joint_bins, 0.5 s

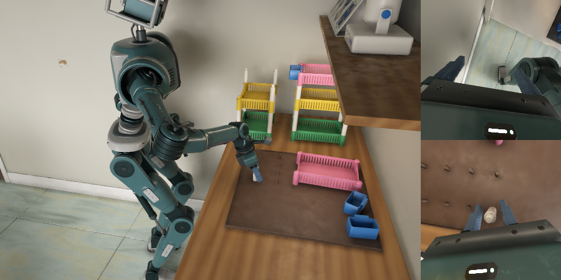R joints 56 71 -78 116 -127 60 50, 446 -318 830, 39 2 -92, 5 -100 0, 40. L joints -40 1 22 97 -143 47 -47, 167 331 560, 35 -11 -93, -17 -98 6, 110. Torso joints 390. Base. Camera 223 -1310 1554, 4 87 -50, 100 -6 -2

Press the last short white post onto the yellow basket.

128 128 128 128 128 128 128 0 128 128 128 128 128 128 128 255 128 128 128 128
